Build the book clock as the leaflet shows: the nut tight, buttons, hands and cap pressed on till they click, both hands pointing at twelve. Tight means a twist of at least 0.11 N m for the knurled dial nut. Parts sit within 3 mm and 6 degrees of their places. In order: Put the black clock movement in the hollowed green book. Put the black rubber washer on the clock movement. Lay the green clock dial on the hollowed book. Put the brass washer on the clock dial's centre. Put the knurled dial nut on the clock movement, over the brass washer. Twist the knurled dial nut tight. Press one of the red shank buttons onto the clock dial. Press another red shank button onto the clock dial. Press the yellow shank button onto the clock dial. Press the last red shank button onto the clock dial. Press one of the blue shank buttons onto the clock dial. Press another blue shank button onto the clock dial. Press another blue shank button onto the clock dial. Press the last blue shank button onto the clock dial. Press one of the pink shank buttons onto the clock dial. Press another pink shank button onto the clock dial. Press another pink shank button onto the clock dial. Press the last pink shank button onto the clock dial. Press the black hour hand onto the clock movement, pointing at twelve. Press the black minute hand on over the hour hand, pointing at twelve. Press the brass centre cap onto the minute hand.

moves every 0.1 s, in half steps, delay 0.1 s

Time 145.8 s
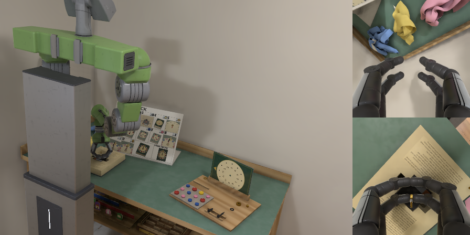C522 R420747679509597476406501466000t518494629i518504629m482509629r482491630e446673625 L352681736508595530411520458030t518523647i518477647m482477647r482523647e370658653

hold
hold
R501500497
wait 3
Rt500513490i500479483m500477483r500524482
Rt500504496i500491492m500488491r500513491
Rt500490502i500509500m500505499r500496499
Rt500483502i500519502m500513501r500487501
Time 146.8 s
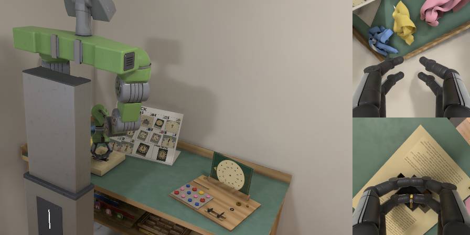C522 R420747679509597476406501466000t518493629i518504628m482509629r482491630e446673625 L352681736507595530411520458030t518523647i518477647m482477647r482523647e370658653

Rm500515502r500485502
hold
Rm500504500r500496500
R501498497m500501500
hold
hold
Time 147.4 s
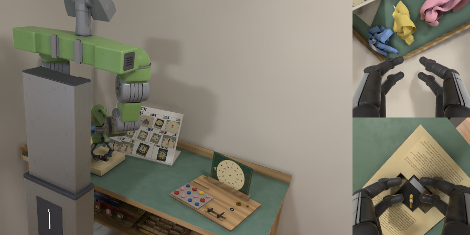C522 R420747679509596475406501466030t518477631i518523631m482523630r482477630e446673625 L352681736507595530411520458030t518523647i518477647m482477647r482523647e370658653

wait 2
R501496497
R501494497
R501484497
R501460497
R512444497
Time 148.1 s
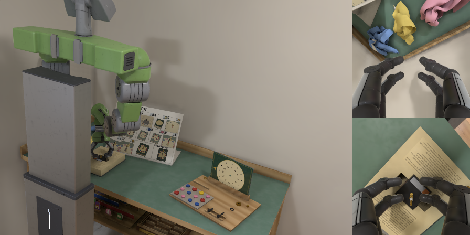C522 R420743679509597476406501466030t518477631i518523631m482523630r482477630e446672624 L352681736508595530411520458030t518523647i518477647m482477647r482523647e370658653

R542446496
R572462497
R597480496
R610494493500500500500
R612500489
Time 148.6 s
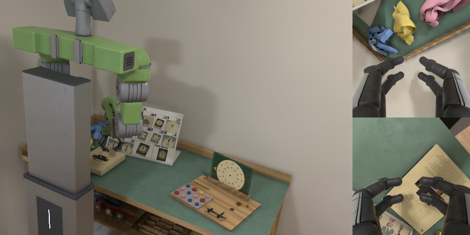C522 R436735679509597476406500466030t518477631i518523631m482523630r482477630e452672621 L352681736508595530411520458030t518523647i518477647m482477647r482523647e370658653

R610502486
R611502483
R612502480500502500500
R611502479
R608504475
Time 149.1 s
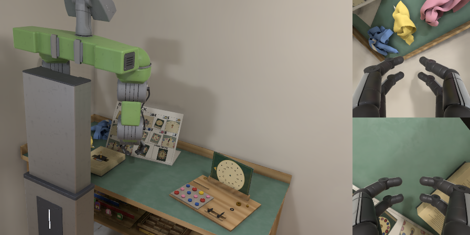C522 R466735675507597476405499467030t518477631i518523631m482523630r482477630e464676613 L352681736508595530411520458030t518523647i518477647m482477647r482523647e370658653

R609506472501500497500
R609506468
R607506464502500499500
R604506464
R604506459
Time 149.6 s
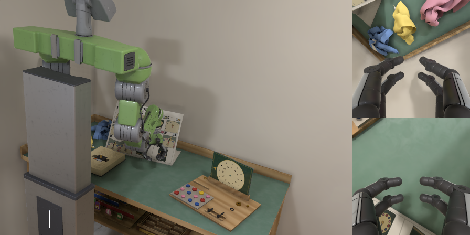C522 R494737668507597477405499468030t518477631i518523631m482523630r482477630e472679607 L353681736508595530411520458030t518523647i518477647m482477647r482523647e370658653

R602506456
R601508451
R600508450502502499500
R598508446
R596506443
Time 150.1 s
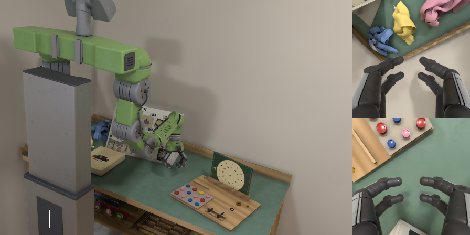C522 R524739654506597478405499469030t518477631i518523631m482523630r482477630e480682602 L353681736508595530411520458030t518523647i518477647m482477647r482523647e370658653

R594506439501500497500
R592508439
R590508437
R588508434502500499500
R586508430
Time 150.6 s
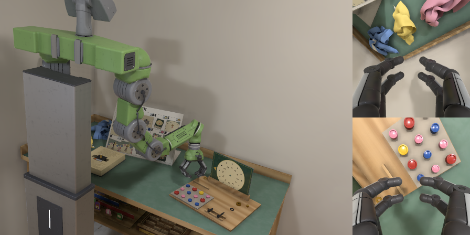C522 R546741640506597478405499469030t518477631i518523631m482523630r482477630e486683599 L353681736508595530411520458030t518523647i518477647m482477647r482523647e370658653

R585508428
R583510425501500497500
R580510422
R579510421
R576512420501500497500
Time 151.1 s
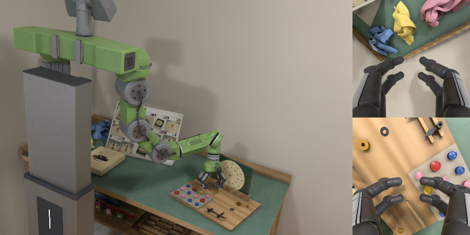C522 R570745618506598479405499469030t518477631i518523631m482523630r482477630e498683595 L353680736508595530411520458030t518523647i518477647m482477647r482523647e370658653

R574512417
R569512417502500499500
R563512423
R553512433
R539514449
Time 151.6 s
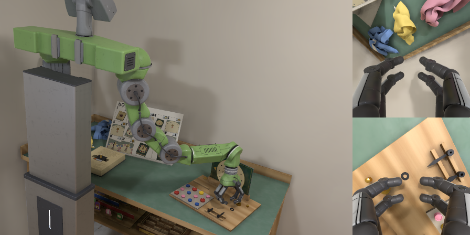C522 R587749597505598481405499469030t518477631i518523631m482523630r482477630e510679590 L353680735507595530411520458030t518523647i518477647m482477647r482523647e370658653

R524512467
R510506485
R501500495
hold
hold
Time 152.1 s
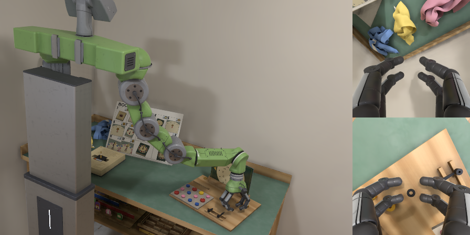C522 R591750593506598480405499469030t518477631i518523631m482523630r482477630e512678589 L353680736507595530411520458030t518523647i518477647m482477647r482523647e370658653

R500512500t500505500i500495500m500496500r500504500
R500524500t500506500m500495500r500505500
R500520500i500495500r500505500e503508501 Le500498500
R497512499t500503500i500495500m500495500r500505500
Ri500495500m500495500r500505500
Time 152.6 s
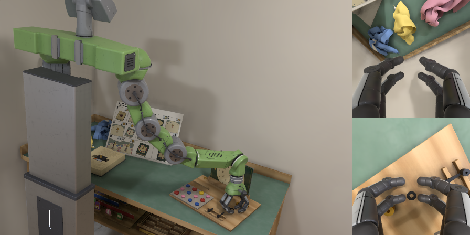C522 R591754593506598480405500469018t518483631i518517631m482518630r482483630e513679589 L353681735507595530411520458030t518523647i518477647m482477647r482523647e370658653

Rt500502500i500495500r500504501
R497500499500502500500t500503500i500495500m500496501r500504501
R499500498t500504500i500496500m500496501r500504501
R499502498500500500500t500504500m500501500r500499500
Rt500499499m500498499r500501499
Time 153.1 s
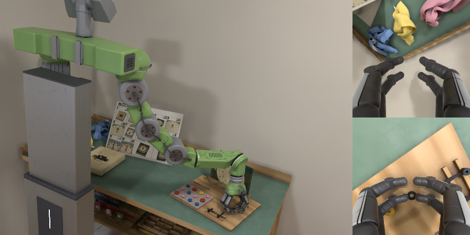C522 R591754593506598481405500470007t518488631i518510631m482515631r482486631e513679589 L353681736507595530411520458030t518523647i518477647m482477647r482523647e370657653

Rt500502498i500495497m500493497r500507497
R499500498t500506495i500488492m500486493r500514493
Rt500511493i500483488m500480488r500520488
R499498498t500509494i500486490m500478486r500522486
R499492498t500507496i500490493m500479487r500520487
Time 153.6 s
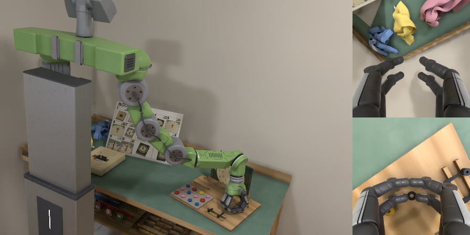C522 R591754593506598481405500470000t518492627i518503626m482515631r482486631e513679589 L353680736507595530411520458030t518523647i518477647m482477647r482523647e370657653

R499484498t500505497i500491494m500480488r500520488
R499480498t500504498i500492495m500482489r500519489
R497482499m500483490r500517489
R497488499t500503499i500493496m500484491r500517490
Ri500494497m500485492r500516491
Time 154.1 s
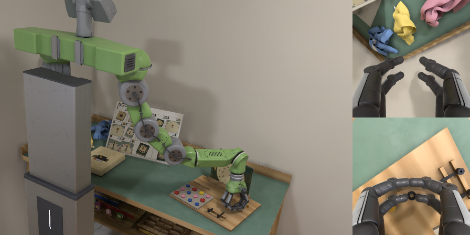C522 R591751593506598481405500470000t518492627i518503627m482515631r482486631e512679589 L353680735507595530411520458030t518523647i518477647m482477647r482523647e370657653

Rt500502499i500495497r500515491
Rt500502499m500486492
Ri500496497m500487493r500514492
Rt500502499i500496498r500513492
R498498497t500501499i500497498
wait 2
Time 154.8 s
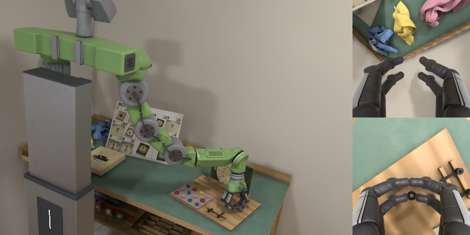C522 R591751593506598480405500470000t518491628i518503627m482515631r482486631e512679589 L353680736507595530411520458030t518523647i518477647m482477647r482523647e370657653

Rt500502499
Ri500496498
hold
R491494508
R478486525
R462482546i500497498
R447482567
R437482577
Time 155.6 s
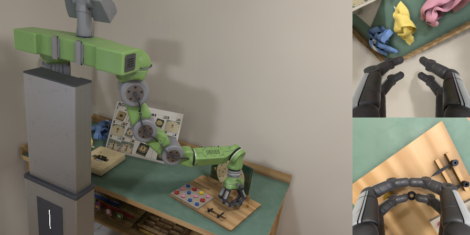C522 R585748600506598480405500470000t518491628i518503627m482515631r482486631e506681591 L353680735507595530411520458030t518523647i518477647m482477647r482523647e370657653

R430484581
R423486583
R422488581
R421488579
R418488577
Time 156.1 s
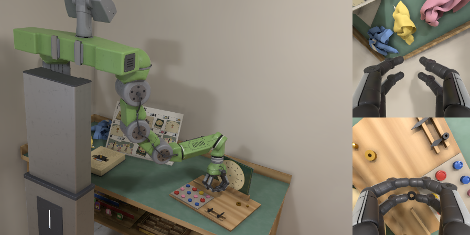C522 R568744619507598480405501470000t518491628i518503627m482515631r482486631e496683595 L353681736507595530411520458030t518523647i518477647m482477647r482523647e370657653

R414488574
R413488573
R412488571
R410490568
R408490564
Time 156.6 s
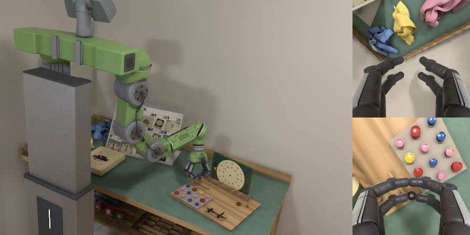C522 R544741641507598480405501470000t518491628i518503627m482515631r482486631e485683598 L353681736507595530411520458030t518523647i518477647m482477647r482523647e370657653

R406490561
R402490558
R400490555501498502500
R398492551
R399492549
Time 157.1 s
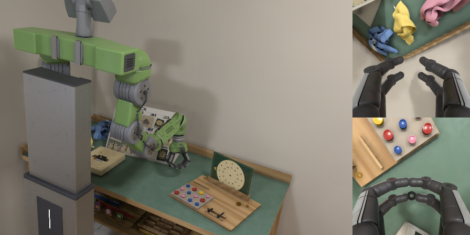C522 R521738656508598480405501469000t518491628i518503627m482515631r482486631e479682601 L353681736507595530411520458030t518523647i518477647m482477647r482523647e370657653

R397492545
R395492542
R394492537
R392492534
R391492532
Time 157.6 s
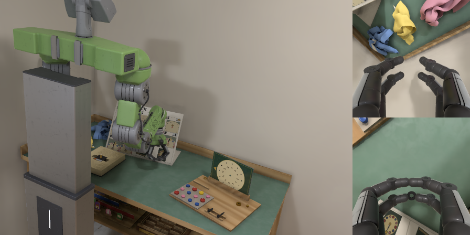C522 R493736668508598481405501469000t518491628i518503627m482515631r482486631e472679604 L353681736507595530411520458030t518523647i518477647m482477647r482523647e370657653

R389492529
R390494526
R389494521
R387494518
R387494514
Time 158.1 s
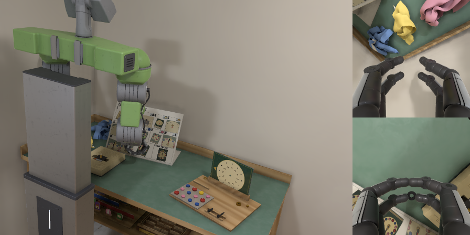C522 R464734676508598481405501469000t518491628i518503627m482515631r482486631e465674611 L352681736507595530411520458030t518523647i518477647m482477647r482523647e370657653

R388494511
R388496508
R394498505
R402500503
R417502501
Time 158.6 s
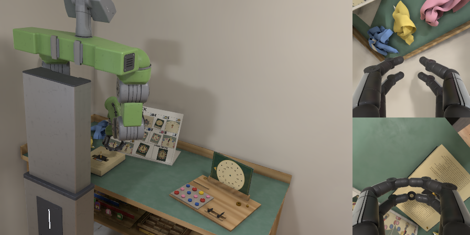C522 R432734679508598480405501469000t518491628i518503627m482515631r482486631e452669619 L352681736507595530411520458030t518523647i518477647m482477647r482523647e370657653

R436506498
R461506497
R485502498
R496500498
hold
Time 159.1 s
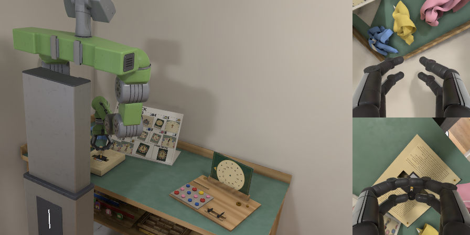C522 R420735679507598481405501469000t518491628i518503627m482515631r482486631e447668621 L352681736507595530411520458030t518523647i518477647m482477647r482523647e370657653

hold
hold
hold
R502498496
hold
hold
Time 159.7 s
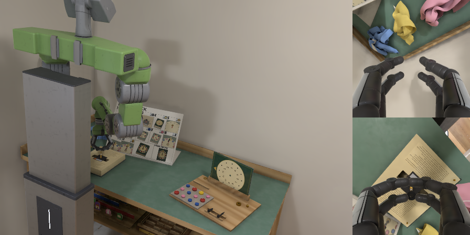C522 R420735679507598481405500469000t518491628i518503627m482515631r482486631e447668621 L352681736508595530411520458030t518523647i518477647m482477647r482523647e370657653

hold
R502506499
R502512499
R502514499
R502514499
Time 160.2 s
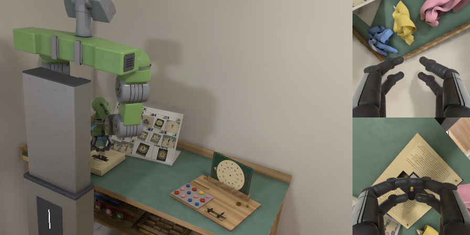C522 R420737679507598481405500469000t518491628i518503627m482515631r482486631e447669621 L352681736508595530411520458030t518523647i518477647m482477647r482523647e370657653

R501518497
R501518497
R501518497
R501516497
R501514497
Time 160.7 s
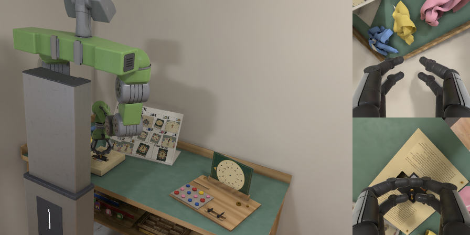C522 R420742679507598480405500469000t518491628i518503627m482515631r482486631e447670622 L352681736507595530411520458030t518523647i518477647m482477647r482523647e370657653

R501508497
R501506497
R501504497
R501502497
hold
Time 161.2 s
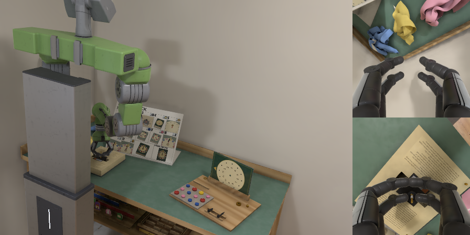C522 R420744679507598481405500469000t518491628i518503627m482515631r482486631e447671622 L352681736507595530411520458030t518523647i518477647m482477647r482523647e370657653

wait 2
R501506497
R501512497
R501514497
R501512497
R501508497
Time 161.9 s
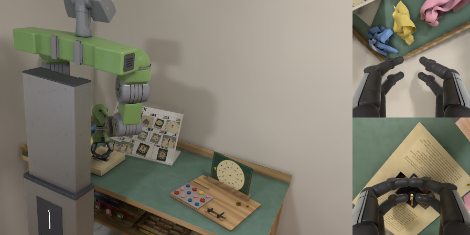C522 R420747679507598481405500469000t518491628i518503627m482515631r482486631e447671622 L352681736507595530411520458030t518523647i518477647m482477647r482523647e370657653

R501504497
hold
hold
hold
Rt500501499i500499498m500489494r500511493
Rt500495501i500507501m500496497r500503496
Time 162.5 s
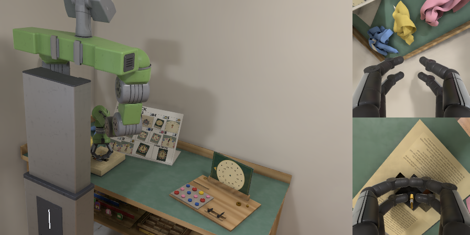C522 R420748679507598481405500469000t518491628i518503627m482515631r482486631e447672622 L352681736508595530411520458030t518523647i518477647m482477647r482523647e370657653

Rt500489504i500516504m500505500r500494499
Rt500487504i500518504m500508500r500491500
Rt500491502m500509501r500491501
Rt500496500i500507501m500505500
Rr500498500
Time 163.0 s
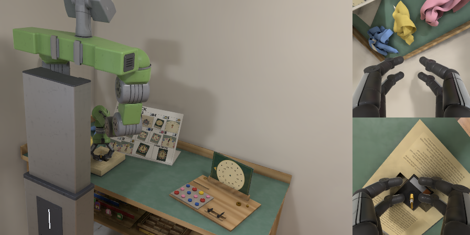C522 R420748679507598481405500469029t518477631i518522631m482523631r482477631e447672622 L352681736508595530411520458030t518523647i518477647m482477647r482523647e370657653

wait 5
R501496497
R501494497
R501484497
R501468497
R501452497
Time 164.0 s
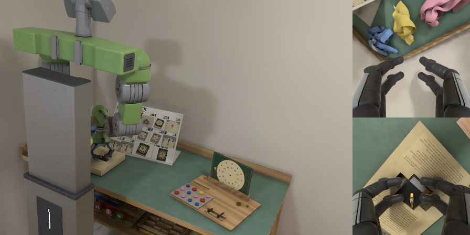C522 R420746679507598481405500469030t518477631i518523631m482523630r482477631e447671622 L352681736508595530411520458030t518523647i518477647m482477647r482523647e370657653

R502444499
R501448497
R501456497
R501470497
hold
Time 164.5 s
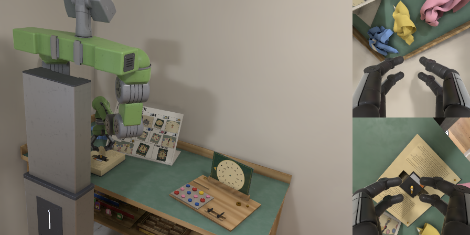C522 R420733679506598481405500469030t518477631i518523631m482523630r482477631e448667621 L352681736508595530411520458030t518523647i518477647m482477647r482523647e370657653

hold
hold
Rt500499502i500502502m500502502r500498502
Rt500488510i500513511m500512511r500488511
Rt500474516i500531517m500531517r500469517
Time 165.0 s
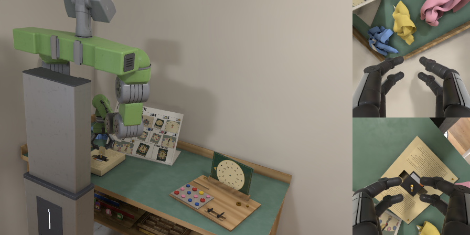C522 R420732679507598481405500469038t518473635i518527635m482527635r482473635e448667621 L352681736508595530411520458030t518523647i518477647m482477647r482523647e370657653

Rt500461512i500539513m500538513r500462513
Rt500465505i500532505m500532505r500468505
Rt500477499i500522499m500522499r500478499
hold
Ri500505499
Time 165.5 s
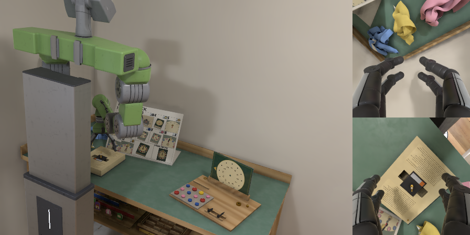C522 R420732679507598481405500469126t518427647i518573647m482572647r482427647e448667621 L352681736508595530411520458030t518523647i518477647m482477647r482523647e370657653

Rt500499500
hold
R510488501t500510500i500494500m500494500r500506500
R529470506500498500500t500513500i500489500m500488500r500512500 L501500497
R553458511503496501500t500511500i500488500m500488500r500512500 L501502497
R579458516503494501500t500507500i500489500m500489500r500511500
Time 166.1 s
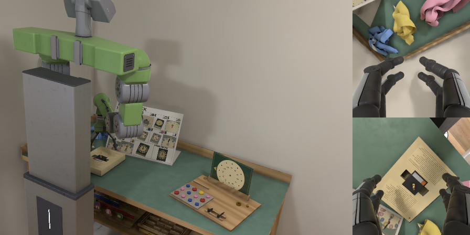C522 R422730680507598481405500468116t518435647i518568647m482567647r482433647e449666621 L352681736508595530411520458030t518523647i518477647m482477647r482523647e370658653

R595460518503492501500t500506500i500489500m500489500r500511500
R604464518503490501500t500505500i500489500m500489500r500511500
R607468516502490499500t500505500i500489500m500489500r500511500
R608470513502492499500t500506500i500489500m500489500r500511500
R607470511503492501500t500507500i500489500m500488500r500511500
